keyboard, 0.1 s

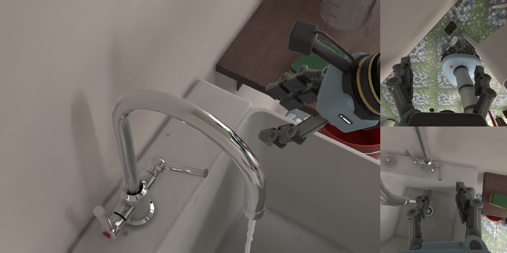R 98 640 431, -58 77 27, 34 -7 94, 47. L 187 842 -289, 0 100 0, -24 0 97, 104. Camera 1767, -1 84 55, 100 1 0

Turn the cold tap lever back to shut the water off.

R> a6 f20 w2 k1 j2 x7
